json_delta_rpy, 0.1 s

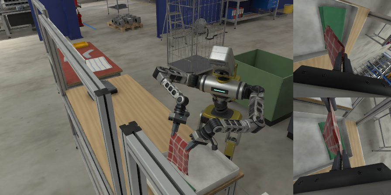R 557 -125 1077, 63 3 -78, 72 -41 56, 4. L 628 0 1077, 29 -56 -78, 71 -41 57, 5. Base. Camera 1518 358 1977, -71 -49 -51, -54 84 -6

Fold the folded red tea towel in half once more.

{"right": {"position": {"x": -3.8, "y": 2.8, "z": 7.3}, "grip": 0.03}, "left": {"position": {"x": -3.8, "y": 3.1, "z": 6.0}, "grip": 0.03}}
